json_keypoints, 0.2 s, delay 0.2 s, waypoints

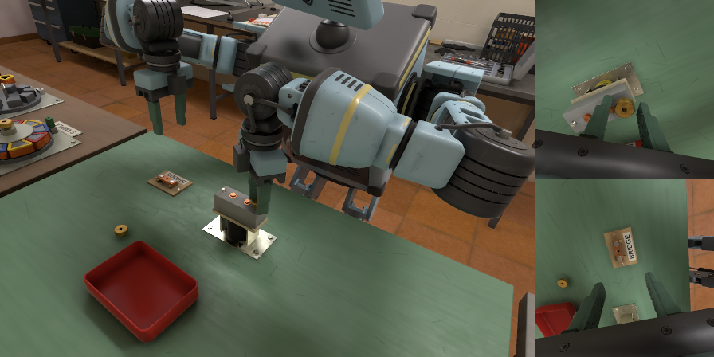R 397 -229 162, 2 1 -100, -100 1 -2, 54. L 441 36 110, -1 -1 -100, 60 80 -1, 35. Base. Camera 855 302 502, -70 -42 -57, -55 83 6
{"right": {"points": [395.0, -230.7, 282.5, 434.3, -229.6, 163.2, 360.1, -228.9, 161.8]}, "left": {"points": [442.2, 37.4, 230.5, 457.8, 58.5, 110.2, 425.1, 14.3, 110.8]}, "base": [0.0, 0.0, 0.000]}

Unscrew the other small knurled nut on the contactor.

{"right": {"points": [395.8, -230.8, 282.4, 434.6, -229.6, 163.0, 360.5, -229.0, 161.9]}, "left": {"points": [441.7, 37.2, 229.6, 458.0, 48.9, 109.5, 425.1, 24.3, 109.7]}, "base": [-0.4, 0.3, 0.000]}
